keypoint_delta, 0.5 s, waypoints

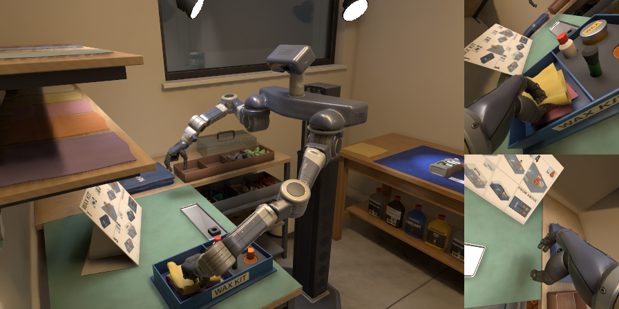R -283 613 1462, 0 100 0, -98 0 -18, 50, tips 15 14 124, 23 79 126, 6 79 125, -9 41 66, -21 39 59. L -119 731 813, -8 99 12, 56 14 -81, 3, tips 15 -39 123, 23 -58 125, 6 -57 125, -10 -43 57, -22 -41 52. Base. Camera 1576, -1 35 94, 100 3 0

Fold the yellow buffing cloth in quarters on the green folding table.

R499501501495499498504499500t500500500i500500500m500500500r500500500l500500499 L500500500511504485487497519t500512501i501492500m501491500r500502508l501502506 B500500500
